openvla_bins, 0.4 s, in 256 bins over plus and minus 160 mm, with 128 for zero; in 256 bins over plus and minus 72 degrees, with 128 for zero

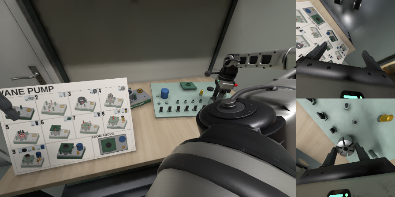R 384 0 594, 0 81 59, 29 -56 77, 57. L -309 59 172, 0 81 59, -62 46 -64, 110. Base. Head -52 36. Camera 437, 0 -81 -59

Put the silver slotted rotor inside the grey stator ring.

54 97 111 128 132 131 110 128 128 128 128 128 128 255 128 128 128 128 128
